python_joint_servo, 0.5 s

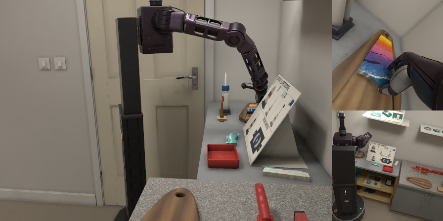R joints 81 24 -146 62 -151 -15 -110, 557 -140 912, 0 0 -100, 62 78 0, 25, tips 12 13 104, 12 63 105, 6 38 53, -9 36 47, -18 35 43. Torso joints 857. Base. Camera -223 -1581 1330, 18 95 -26, 98 -20 -3
arm.servo_j([1.409, 0.416, -2.551, 1.075, -2.638, -0.254, -1.914])
arm.gripper.move(0.025)
arm.move_thumb(0.012, 0.013, 0.104)
arm.move_index(0.012, 0.063, 0.105)
arm.move_middle(0.006, 0.038, 0.053)
arm.move_ring(-0.009, 0.036, 0.047)
arm.move_little(-0.018, 0.035, 0.043)
torso.move(0.857)
base.move(0.000, 0.000, 0.000)

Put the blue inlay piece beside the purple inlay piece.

arm.servo_j([1.309, 0.380, -2.527, 0.941, -2.635, -0.296, -1.929])
arm.gripper.move(0.010)
arm.move_thumb(0.012, 0.020, 0.104)
arm.move_index(0.013, 0.057, 0.105)
arm.move_ring(-0.009, 0.035, 0.047)
